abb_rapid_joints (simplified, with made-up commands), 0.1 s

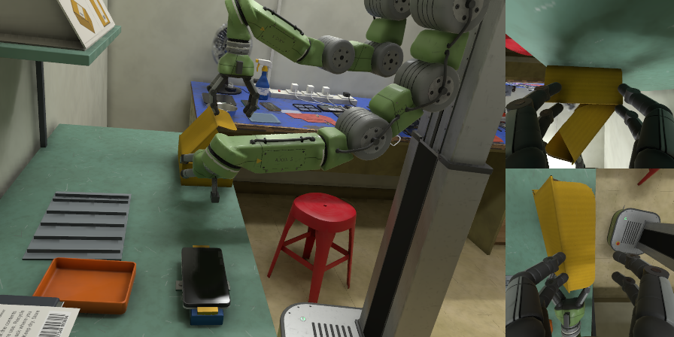R joints -24 -5 82 36 64 -150 -105, 490 -8 1032, -2 3 -100, -98 -20 1, 69, tips 19 -43 146, 18 42 146, -18 43 147, -18 -43 147. L joints 17 0 36 50 97 -112 -149, 537 108 900, 19 -85 -49, 97 23 -1, 84, tips 19 50 147, 18 -50 146, -18 -51 147, -18 50 147. Torso joints 779. Base. Camera 478 1137 1336, -5 -92 -38, -99 0 13
T_ROB_R: MoveAbsJ [-23.6,-4.6,81.7,36.1,64.1,-149.9,-105.1], v10, fine, tool0;
T_ROB_R: g_MoveTo 69.4;
T_ROB_R: Set_thumb [18.7,-42.9,146.4];
T_ROB_R: Set_index [18.4,42.5,146.3];
T_ROB_R: Set_middle [-18.4,43.5,147.0];
T_ROB_R: Set_ring [-18.4,-43.4,146.9];
T_ROB_L: MoveAbsJ [16.8,-0.4,35.9,50.3,96.8,-111.5,-148.5], v10, fine, tool0;
T_ROB_L: g_MoveTo 83.5;
T_ROB_L: Set_thumb [18.6,49.5,147.0];
T_ROB_L: Set_index [18.4,-50.0,146.4];
T_ROB_L: Set_middle [-18.4,-50.7,146.5];
T_ROB_L: Set_ring [-18.4,50.0,146.7];
Set_torso [778.9];
Set_base [0.0,0.0,0.0];

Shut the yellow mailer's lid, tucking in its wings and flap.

T_ROB_R: MoveAbsJ [-22.0,16.3,67.2,21.3,64.8,-148.9,-107.2], v1000, fine, tool0;
T_ROB_R: g_MoveTo 69.3;
T_ROB_R: Set_index [18.4,43.2,146.6];
T_ROB_R: Set_middle [-18.4,43.2,147.0];
T_ROB_R: Set_ring [-18.4,-44.1,146.6];
T_ROB_L: MoveAbsJ [16.4,-0.2,34.3,51.3,95.2,-110.6,-150.0], v80, fine, tool0;
T_ROB_L: g_MoveTo 83.9;
T_ROB_L: Set_thumb [18.6,49.7,147.0];
T_ROB_L: Set_index [18.4,-50.3,146.4];
T_ROB_L: Set_middle [-18.4,-46.3,147.4];
T_ROB_L: Set_ring [-18.4,49.5,146.8];
